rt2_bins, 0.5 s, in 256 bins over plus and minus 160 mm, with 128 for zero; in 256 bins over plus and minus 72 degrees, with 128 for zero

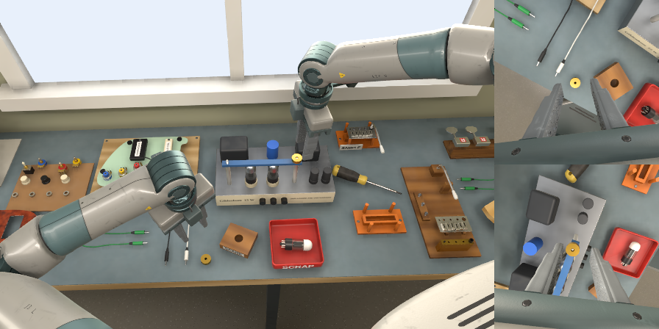R 669 41 215, 5 2 -100, -98 -21 -6, 44. L 480 309 149, 13 0 -99, 65 -76 9, 44. Base. Camera 39 162 957, 61 2 -79, 0 -100 -3

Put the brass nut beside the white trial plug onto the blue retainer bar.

0 93 58 137 138 96 148 168 124 124 82 128 135 128 167 128 128 128
